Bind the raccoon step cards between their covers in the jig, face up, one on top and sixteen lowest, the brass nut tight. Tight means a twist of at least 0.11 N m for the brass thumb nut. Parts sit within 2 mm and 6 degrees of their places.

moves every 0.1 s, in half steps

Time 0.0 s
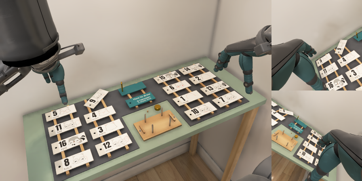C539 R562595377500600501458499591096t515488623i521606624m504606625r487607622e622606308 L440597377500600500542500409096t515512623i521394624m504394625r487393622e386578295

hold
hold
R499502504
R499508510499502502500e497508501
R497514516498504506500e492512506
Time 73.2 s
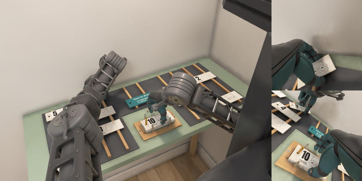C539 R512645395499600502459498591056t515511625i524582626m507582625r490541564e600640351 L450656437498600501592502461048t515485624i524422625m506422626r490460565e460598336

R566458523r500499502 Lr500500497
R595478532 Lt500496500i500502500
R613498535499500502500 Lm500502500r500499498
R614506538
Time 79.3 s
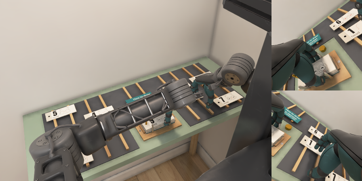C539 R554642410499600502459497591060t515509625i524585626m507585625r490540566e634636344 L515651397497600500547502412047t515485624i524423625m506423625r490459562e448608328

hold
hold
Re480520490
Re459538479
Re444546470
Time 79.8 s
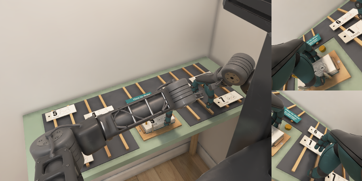C539 R554642410498600502459498591060t515509625i524585626m507585625r490540566e630640342 L515652397497600500547502412047t515485624i524423625m506423625r490459562e448608328

R498498499e443542469
Re440538471
Re438534470
Re449526476
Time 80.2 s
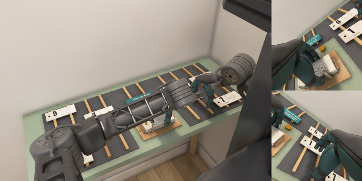C539 R554642410498600502459498591060t515509625i524585626m507585625r490540566e618647336 L515652397497600500547502412047t515485624i524423625m506423625r490459562e448608328

hold
hold
hold
hold
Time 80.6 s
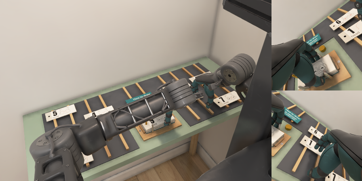C539 R554642410498600502460498591060t515509625i524585626m507585625r490540566e615649334 L515652397497600500547502412047t515485624i524423625m506423625r490459562e448608328

hold
R520502510 L500498500t501498500i500501500m500501500
R544502520 L500494500t500499500i500501500m500501500
R575506534502498501500 L500482500t500502500i500498500m500498500
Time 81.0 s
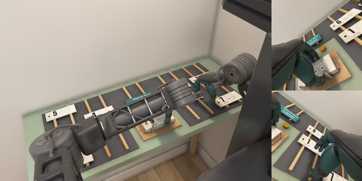C539 R556642411499600502459498591060t515509625i524585626m507585625r490540566e617649334 L515651397497600500547502412047t515486624i524423626m506423625r490459562e448608328

R597506545 L498466499t499504500i500496500m500496500e494484505
R610510551500496500500 L491450495t500507500i500491500m500493500r500500501e486474504
R606510550 L476444488t500504500i500493500r500501502
R581518536500498500500 L446458472i500496500r500501503
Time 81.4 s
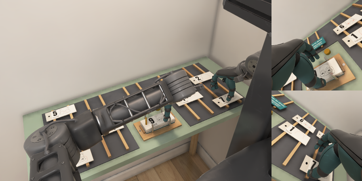C539 R578644421498600502457497590060t515509625i524585626m507585625r490540566e627646333 L513642396497600501547502412060t515491624i524416626m506416625r490459563e445604328

R552526522 L420478456500502500500r500501503
R523520507 L404494447500504500500
R506508502 L402500446e408494425
L403504449501502498500e413488418
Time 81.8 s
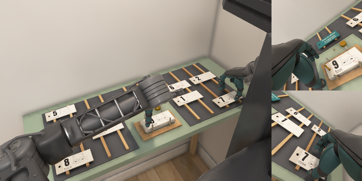C539 R585647424498600502457497590060t515509625i524585626m507585625r490540566e630646331 L497640387498600501545502411061t515491624i524415626m506416625r490460565e429603316

L404508447501504498500e417486409
L402510446e422486400
L400510445498504499500e430482394
L401508448e438476390
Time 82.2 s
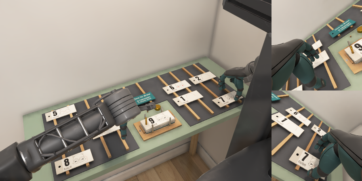C539 R585647424498600503457497590060t515509625i524585626m507585625r490540566e630646331 L478641377498600502543502410061t515491624i524415626m506415625r490460566e413600296

L402510446500504500500e446470385
L404510447e455462383
L402510446501502498500
L405510449501502498500
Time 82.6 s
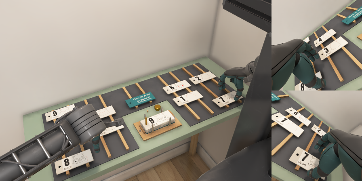C539 R585647424498600503457497590060t515509625i524585626m507585625r490540566e630645331 L455643364499600502541503409061t515491624i524415626m506415625r490460566e403593273

L410514453
L434518464
L460522479
L484518491
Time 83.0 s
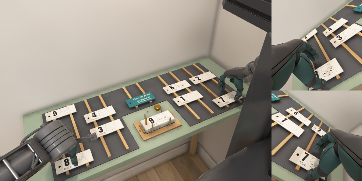C539 R585647424498600503457497590060t515509625i524585626m507585625r490540566e630646331 L441647357499600502540503408061t515491624i524415626m506415625r490460566e402587256

hold
hold
hold
L500520500
L500538500
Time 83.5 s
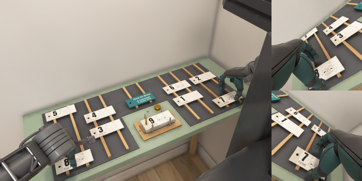C539 R585647424498600503457497590060t515509625i524585626m507585625r490540566e630645331 L440649357499600503540503408061t515491624i524415626m506415625r490460566e402587256

L501542498
L500532500
L500518500
L500506500
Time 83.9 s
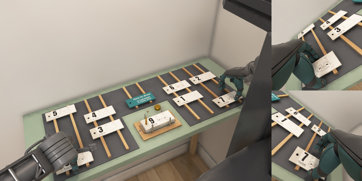C539 R585647424498600503457497590060t515509625i524585626m507585625r490540566e630645331 L440656356499600502540502409061t515491624i524415626m506415625r490460566e402589257

L500500500
hold
Lt500493500i500505500m500506500
Lt500487500i500512500m500512500
hold
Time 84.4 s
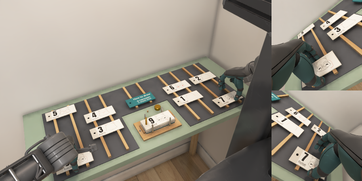C539 R585647424498600503457497590060t515509625i524585626m507585625r490540566e630645331 L440656356499600502540503409050t515486624i524420626m506421625r490460566e402589257

Lt500498500i500501500m500501500
Li500497500r500500499
hold
L500498500t500497500i500501500m500501500r500499498
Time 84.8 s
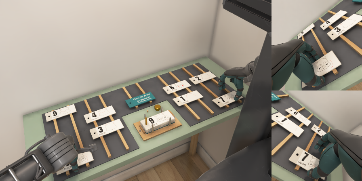C539 R585647424498600503457497590060t515509625i524585626m507585625r490540566e630645331 L440656356499600502540503409049t515485624i524420626m506421626r490460565e402589257

L500486500
L503470503m500502499
L516458509
L534456519
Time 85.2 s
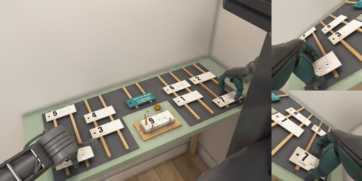C539 R585647424498600503457497590060t515509625i524585626m507585625r490540566e630645331 L442649357499600502540503409048t515484624i524421626m506422625r490459564e402588257

L559462533
L577470543e508530587
L589478549e516532603
L593480550
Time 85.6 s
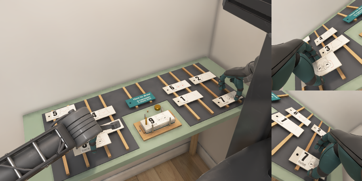C539 R585647424498600503457497590060t515509625i524585626m507585625r490540566e630646331 L458643366499600502540503408048t515484624i524421626m506422625r490459564e403593273

L595480553500498500500
L596480553
L596482553
L595482551e559516605
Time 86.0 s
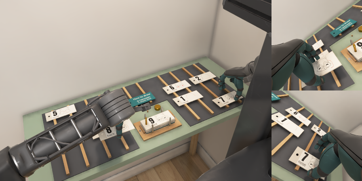C539 R585647424498600503457497590060t515509625i524585626m507585625r490540566e630646331 L477640377499600502541502409048t515484624i524421626m506422625r490459564e413600296

L595486551e567508601
L596492553500498500500e573508594
L596496553e580512586
L597500551e582508578
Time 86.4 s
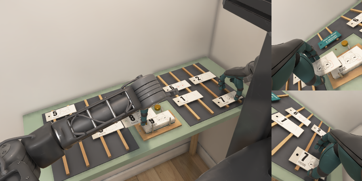C539 R585647424498600503457497590060t515509625i524585626m507585625r490540566e630645331 L497638387499600502542502409048t515484624i524421626m506422625r490459564e427602315

L588504547e578504566
L577508541e570504551
L552514529e549508530
L529520515e529506515
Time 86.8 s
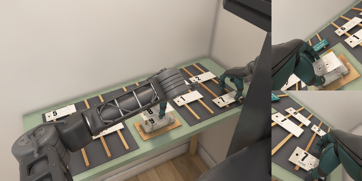C539 R585647424498600503457497590060t515509625i524585626m507585625r490540566e630646331 L510639394499600502542502409048t515484624i524421626m506422625r490459563e441603326

L511516506
hold
L500500500503500499500
hold
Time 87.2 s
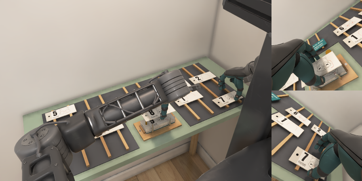C539 R585647424498600503457497590060t515509625i524585626m507585625r490540566e630646331 L512641395500600503542503409048t515484624i524421626m506422625r490459564e442604327

hold
L500504500499500496500
L498508499500500492500
L498510499
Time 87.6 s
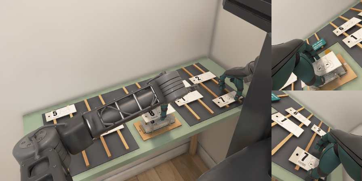C539 R585647424498600503457497590060t515509625i524585626m507585625r490540566e630646331 L512643395503600503542501409048t515484624i524421626m506422625r490459563e441605326

L498510499501500496500
L500508500
hold
hold
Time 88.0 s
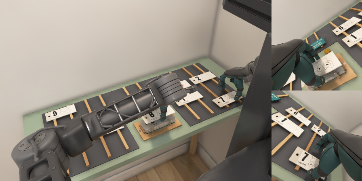C539 R585647424498600503457497590060t515509625i524585626m507585625r490540566e630646331 L512644395504600503542501409048t515484624i524421626m506422625r490459563e441606325

hold
hold
R500520500 L500506500
R500538500 L498514499
R500544500 L499526497
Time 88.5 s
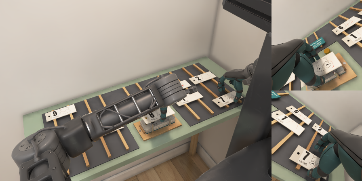C539 R585651424498600502457497590060t515509625i524585626m507585625r490540566e630646330 L511645395504600503542501409048t515484624i524421626m506422625r490459564e441606325

R500532500e492510485 L499530497
R500518500 L500528500
L500520500
L500512500
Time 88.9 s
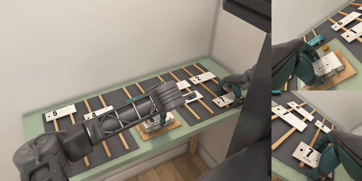C539 R585655424498600503457497590060t515509625i524585626m507585625r490540566e629648327 L511650395504600503542501409048t515484624i524421626m506422625r490459563e441609323

hold
hold
hold
Rt500511500i500488500m500488500 Lt500499500m500501500
Rt500512500 L500496500t500501500i500501500m500501500
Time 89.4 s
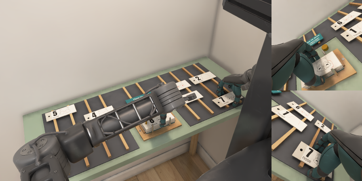C539 R585655424498600503457497590056t515511625i524582626m507582626r490540566e629648328 L511651395504600503542501409048t515484624i524421626m506422625r490459564e441609323

Rt500506500i500493500m500493500 L500480500t500502500i500498500m500498500
Rt500501499i500502499m499501499 L497464501t500504500i500495500m500495500
Rr500501499 L486450504t500506500i500493500m500493500r500500501
Rr500501498 L466448508t500505500m500495500e474470496
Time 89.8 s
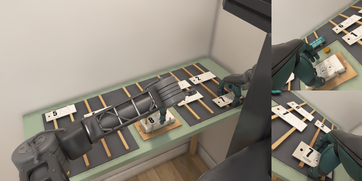C539 R585655424498600503457497590048t515515624i524578625m506578625r490540565e629648328 L510645395504600503542501409056t515488624i524417626m506417625r490459564e440607324

Rt500502500i500499500m500499500 L433460514r500501502
R498498499 L404478518
R498484499 L391494520499500502500
R494466498m500498500 L388500522
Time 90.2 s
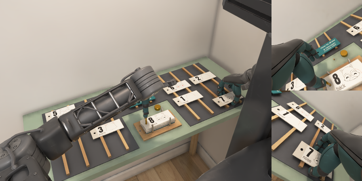C539 R585654424498600502457497590048t515515624i524578625m506578625r490541564e629647328 L493639398504600503542501409061t515491624i524415626m506415625r490460565e430603318

R477454493t500502500 L390504524499500502500e449484455
R453452483 L388506523499500502500e453484456
R423462472 L388506522i500501500e459486458
R404470464 L387508521499500502500e464490460
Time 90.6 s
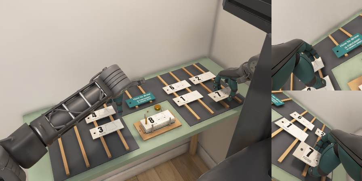C539 R579646422498600503457497590047t515515624i524578625m506577625r490541564e626647332 L474640403502600503542502409061t515491624i524415626m506415625r490460566e421600309

R394476458500502500500 L388508522e470492461
R390478457 L388508522499500502500e475490467
R390480457 L388508522501498503500e479490473
R389478459 L388506522501498503500e482490476
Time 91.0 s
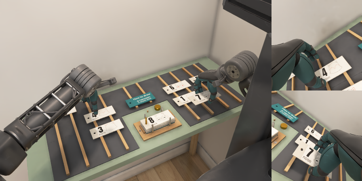C539 R554641412498600503458497591047t515515624i524578625m506577625r490541564e615648336 L448642407501600502542502409061t515491624i524415626m506415625r490460566e415598302

R387480458 L390508522e487492481
R388484456e442492526 L390510522499500502500
R388492456499502502500e456486534 L391510520
R392498458e464478541 L400512519501500503500
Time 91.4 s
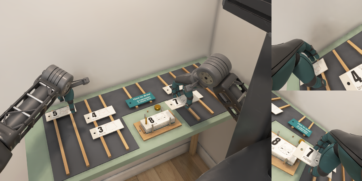C539 R534638404498600503458497591047t515515624i524578625m506577625r490541564e603647341 L428643411500600502542502409061t515491624i524415626m506415625r490460566e413596300

R396504459e466472542 L426518515
R407508462e476468543 L455522509
R435516473e489472534 L480518504
R465522485e497486516
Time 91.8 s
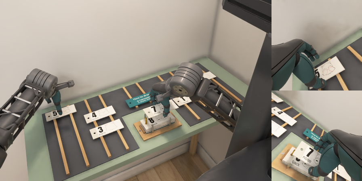C539 R513639396498600503459497591047t515515624i524578625m506577625r490541564e598641350 L414647414499600502542502409061t515491624i524416626m506415625r490460566e413597300

R485518493e499498502
hold
R500500500500500500500
hold
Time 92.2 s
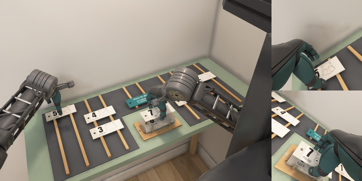C539 R511641395498600503459497591047t515515624i524578625m506577625r490541564e598641350 L414648414499600503542503409061t515491624i524416626m506415625r490460566e413597300

hold
R500504500503498499500
R501508498503498497500
R501510498503498497500
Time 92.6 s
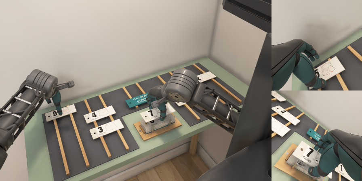C539 R511642395499600504458496591047t515515624i524578625m506577625r490541564e598641350 L414647414499600503542503409061t515491624i524416626m506415625r490460566e413597300

R501510498
hold
hold
hold
R497508501
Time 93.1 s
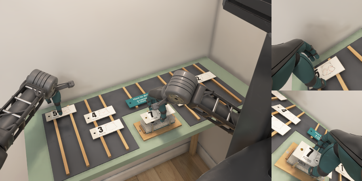C539 R511643395499600504458496591047t515515624i524578625m506577625r490541564e599641349 L414647414499600503542503409061t515491624i524416626m506415625r490460566e413597300

R497516501
R498524499
R500526500
R500524500
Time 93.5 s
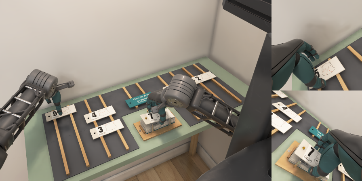C539 R511647395500600504458496591047t515515624i524578625m506578625r490541564e600642348 L414647414499600503542503409061t515491624i524416626m506415625r490460566e413597300

R500520500
R500512500t500502500i500499500
hold
hold
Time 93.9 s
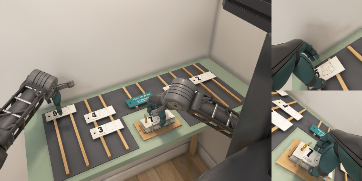C539 R511650395499600504458496591047t515515624i524577625m506577625r490541564e600643347 L414647414499600503542503409061t515491624i524416626m506415625r490460566e413597300

hold
Rt500502500
Rt500501500i499500500m500499500
Rt500498500i500502500m500502500
Rt500495500i500505500m500505500
Rt500490500i500510500m500512500r500500501
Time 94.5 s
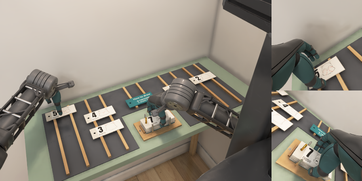C539 R511650395500600504458496591049t515513624i524578625m506578625r490541564e600643347 L414647414499600503542503409061t515491624i524416626m506415625r490460566e413597300

Rm500510500
Rt500495500m500506500r500499502
Ri500502500
R500492500
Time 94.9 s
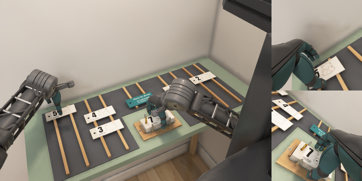C539 R511650395500600504458496591068t515505624i524588625m506588625r490540565e600643347 L414647414499600503542503409061t515491624i524416626m506415625r490460566e413597300

R500476500
R498462499
R498454499
R499454502498500499500
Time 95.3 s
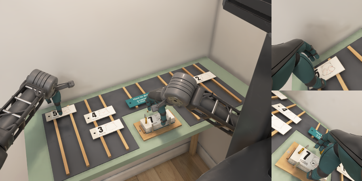C539 R511645395499600504458496591068t515505624i524588625m506588625r490540566e598641349 L414647414499600503542503409061t515491624i524416626m506415625r490460566e413597300

R501456503497500501500
R499468502497500501500
R500484500
hold
